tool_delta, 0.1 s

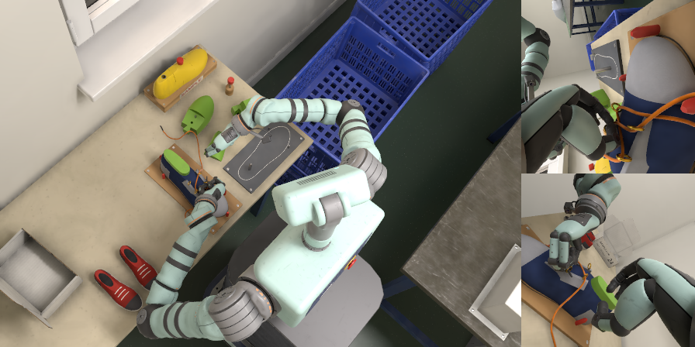R 43 1502 637, -40 92 -4, -69 -33 -65, 8, tips 14 25 91, 15 54 92, 5 36 62. L 32 1565 564, -41 64 65, -85 -2 -53, 0, tips 15 -31 91, 16 -42 92, 5 -37 57. Base. Camera 2436, 12 93 36, 99 -12 0

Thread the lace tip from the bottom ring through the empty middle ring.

R500500500500500500499t500500499i500500500m500500500 L500500500500500500500t500495497i501505498m500500500 B500500500
